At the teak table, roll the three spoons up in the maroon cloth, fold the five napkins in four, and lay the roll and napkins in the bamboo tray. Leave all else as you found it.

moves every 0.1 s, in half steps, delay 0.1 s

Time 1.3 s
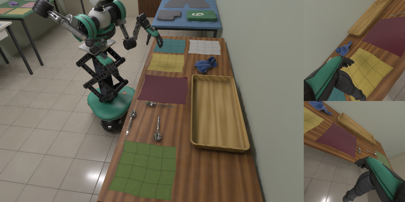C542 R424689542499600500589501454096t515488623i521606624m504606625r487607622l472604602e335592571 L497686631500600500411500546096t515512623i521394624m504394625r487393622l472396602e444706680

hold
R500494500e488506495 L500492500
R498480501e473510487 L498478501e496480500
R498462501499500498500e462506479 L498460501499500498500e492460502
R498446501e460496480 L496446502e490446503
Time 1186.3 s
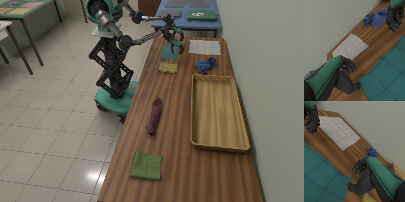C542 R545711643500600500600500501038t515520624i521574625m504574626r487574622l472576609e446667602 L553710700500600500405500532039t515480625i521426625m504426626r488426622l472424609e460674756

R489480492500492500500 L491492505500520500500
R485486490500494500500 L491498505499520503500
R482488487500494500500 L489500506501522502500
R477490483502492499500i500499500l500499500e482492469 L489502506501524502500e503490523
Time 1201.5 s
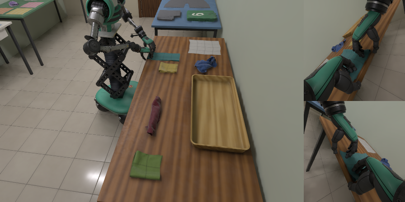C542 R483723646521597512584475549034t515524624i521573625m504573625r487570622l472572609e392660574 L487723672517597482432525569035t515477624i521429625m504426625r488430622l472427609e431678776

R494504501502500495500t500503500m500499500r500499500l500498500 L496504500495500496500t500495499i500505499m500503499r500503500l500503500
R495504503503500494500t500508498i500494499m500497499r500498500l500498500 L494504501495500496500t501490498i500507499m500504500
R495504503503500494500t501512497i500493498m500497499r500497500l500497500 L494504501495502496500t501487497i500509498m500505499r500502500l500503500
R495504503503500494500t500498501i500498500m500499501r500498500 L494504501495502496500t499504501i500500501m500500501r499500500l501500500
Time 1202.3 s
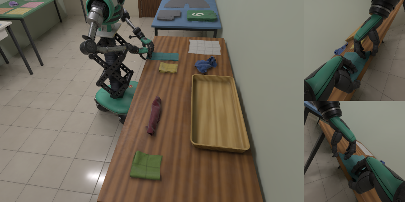C542 R481723647530594517581465547024t515527624i521566626m504567625r488565622l472567609e386661576 L486723671524594474435535568026t515474624i521435626m504433626r488435622l473432609e425678778

R496502502503500496500t501507499i500495499m500499500r500496500l500496500 L495504498496500497500t501490498i500505499m500502499r500504500l500505500
R495502503503502496500t500502500i500497500m500498500r500498500l500498500 L495504498496500497500t500498500i500503500m500503500r500502500l500502500
R496502502503500496500t500504500i500496500m500495500r500497500l500497500 L496502500496500497500t500497501i501505500m500505500r500502500l500502500
R496502502503500496500t500503501 L496502500498500496500t500499501
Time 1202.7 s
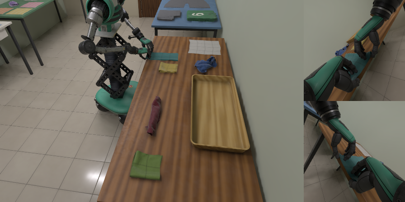C542 R481723647534592519580461546019t515530624i521562626m504565625r488561622l472563609e383661578 L485723670526592472436539567019t515470623i520437626m504435625r487439622l473437609e422679778

R496502502501500497500i500495500m500494500r500497500l500497500 L496502500498500496500i500505500m500506500r500503500l500503500
R495502503t500504500i500497500m500495499 L495502498t500495500m500506500
R496502502500500500500t500505499i500497499m500497499r500496500l500496500 L495502498t500494498i500505498m500502499r500505500l500505500
R496502502t501513496i500492497m501495498r500494500l500494500 L495502498t501485496i500509497m501504498r500505500l500505500
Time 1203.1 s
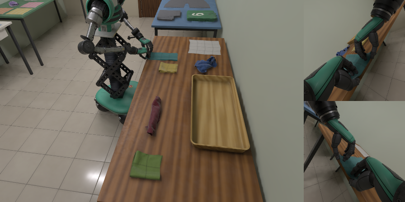C542 R480723648536591520579459546011t515533625i521559626m504560626r488558622l472560609e381662579 L484723670529591470437541566012t515467624i521442626m504439626r487441622l473440609e420679778

R496502502t502520493i499488496m501494498 L496502497t502479492i499513495m501507497r500505500l500505500
R497500504t502519492i499489496m501493498 L496502497t502482493
R496502502i499490496m500495498 L497502499
R498502501t502515494i500489496r500499500 L497502499i500512496r500501500l500501500
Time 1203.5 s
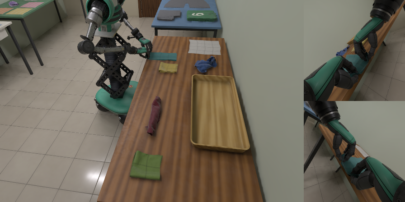C542 R480723649536591520579459546000t516542622i520555625m505557624r488553622l472555609e380662580 L483723670528591470437541566000t516457622i520444625m504444624r487447622l472445609e420679777

Rl500499500 Lt502486494r500501500
Rm500495498 Lm500503499l500501500
Rt502516493r500499500 Lt502486494i499513495m500503499r500501500l500501500
Ri499488495l501499500 Li498513495r500501500l500501500
Rm500495498r500499500 Lm500503499
Lr500501500l500501500
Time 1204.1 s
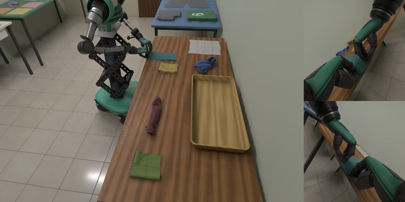C542 R480723649536591520579459546000t516542622i522555625m504556624r487552622l472553610e380662580 L483723670528591470437541566000t516457622i522445625m504445624r487448622l472447609e419679777

Lt502486494
Rt501516493 Lm500503499
hold
Ri498488496 Lt502485494
L501502502
R500500500 L501500502r500501500
R499498498i499488495m501495498r500499500l500499500 L501498502i499514495l500501500
R501494497t502517493 L500496500501500502500m500504499
R502492499499500503500 L500492500
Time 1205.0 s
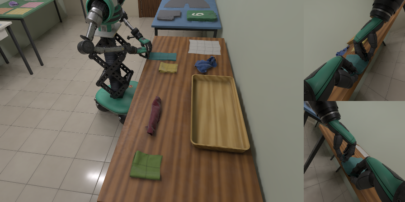C542 R479723649535591520579459546000t516542622i521555625m504556624r487551622l473553610e380662580 L483722670528591471437541566000t515456622i521444626m504446624r487450622l472448609e419679777

R502488499 L500490500501500502500
R500488500499500503500m500494498 L500488500504498503500t502484493i499515494r500501500
R500486500497500504500 L502488499
R503486501497500504500i499487495 L502486499504500503500
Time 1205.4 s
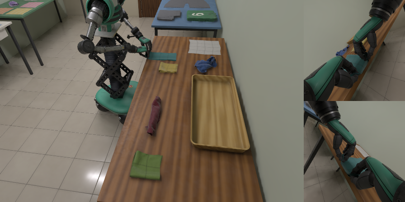C542 R479721649534592519580461546000t516542623i521555625m504556625r487550622l473552609e381661578 L483721670527592472436539566000t515456622i521445626m504447624r487450622l472448609e421679778

R503484501497500504500e518490484 L502484499505500504500
R504482500497500506500e520488483 L502482499505500506500
R504482500497500506500r500499500e521488484 L502482499505500506500
R504480500497500506500e519490488 L502480499505500504500
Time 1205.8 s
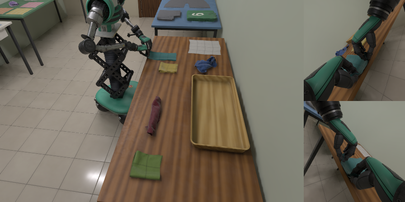C542 R480717649530594517581465547000t515542623i520555625m504555625r487550622l473552609e384659575 L483718670524594475435535567000t515456622i520445626m504447624r487451622l472448609e423679777

R504482500497500506500 L500480500505500504500
R506478499497500506500 L504478498505500504500
R511476499 L508476498
R517474498497500504500 L514474497502500504500e530496498
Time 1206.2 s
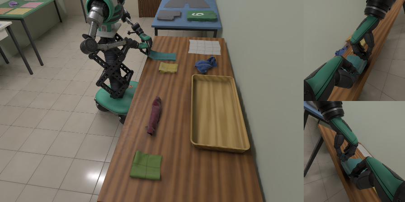C542 R481713649527595515583470548000t515542623i520555625m504555625r487549622l473552609e388657573 L484714670521595478434531568000t515456622i520445626m504447624r487451622l472448609e426679777

R523472497497500504500 L523472497504500503500e536496495
R529470496 L529472496504500503500
R534472496499500503500 L533472494504500503500
R534474496499500503500 L536472495502500504500
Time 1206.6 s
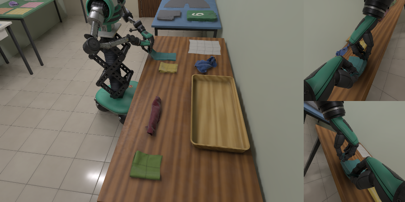C542 R486708648525596514583472548000t515542623i520555625m504555625r487549622l473552609e393656571 L488708669519596480433528569000t515456622i520445626m504447624r487451622l472448609e433678776

R534476496497500504500 L536474495502500504500
R534478496 L534478496
R534480496499500503500 L534482496503500501500
R533482494499500503500 L534482496503500501500
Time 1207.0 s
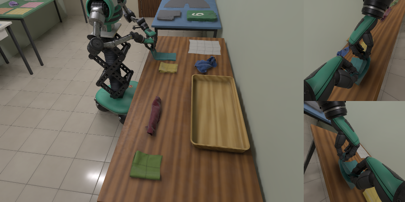C542 R492704647523597512584474548000t515542623i520555625m504555625r487549622l473552609e400657571 L495704668518597481433526569000t515456622i520445626m504447624r487451622l472448609e439678773

R533482494499500503500 L533482494504500503500
R533482494499500503500 L533484494
R534484496499500503500 L534484496501500502500
R534486496497500504500 L534486496501500502500
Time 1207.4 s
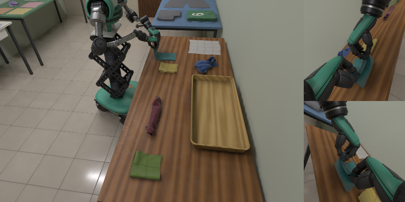C542 R499700646521597512584476548000t515542623i520555625m504555625r487549622l473552609e405658572 L502700667516597483432523570000t515456622i520445626m504447624r487451622l472448609e445677770

R534488496 L534486496
R534490496498500501500 L534490496504500503500
R534494496498500501500 L534494496
R534496496499500503500 L535498493
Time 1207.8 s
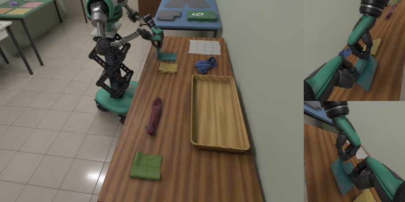C542 R506698645519598510585478549000t515542623i520555625m504555625r487549622l473552609e411659573 L509698666515598485432521570000t515456622i520445626m504447624r487451622l472448609e450676767

R536500495499500503500 L536500495501500502500
R536504495497500504500 L536502495502500504500
R536506495 L536506495504500503500
R536508495498500501500 L536510495
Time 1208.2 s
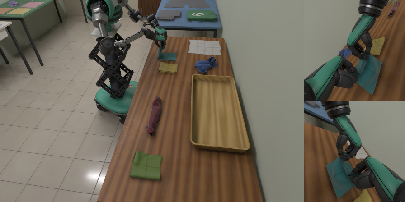C542 R513699644517598509585481549000t515542623i520555625m504555625r487549622l473552609e417661576 L516699665513598486432519571000t515456622i520445626m504447624r487451622l472448609e455675764

R536512495499500503500 L534512496503500501500
R534514496497500504500 L533514494
R533514494 L533514494501500502500
R531516495498500501500 L531516495501500502500
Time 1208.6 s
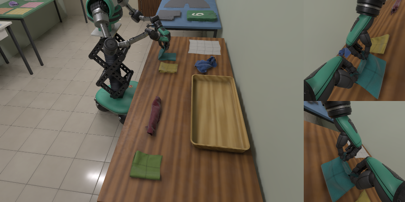C542 R520701643514599508585483549000t515542623i520555625m504555625r487549622l473552609e423662579 L523701664512598488432517571000t515456622i520445626m504447624r487451622l472448609e458674760

R531516495498500501500 L529514496501500502500
R529516496 L529518496503500501500
R528518497 L528518497
R527524495498500501500 L527524495
